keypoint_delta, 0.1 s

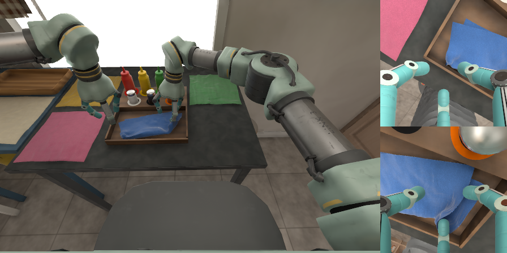R -84 456 451, -18 98 -12, 97 15 -18, 60, tips 0 -38 147, 34 19 147, -33 19 147. L -270 376 363, -9 100 2, 43 2 90, 46, tips 0 31 147, 27 -16 147, -27 -16 147. Base. Head 0 50. Camera 511, 0 77 64, 100 0 0

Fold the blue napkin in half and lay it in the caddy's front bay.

R494498501494497523487501500t500500500i500500500m500500500 L500500500498500496502500504t500500500i500500500m500500500 B500500500
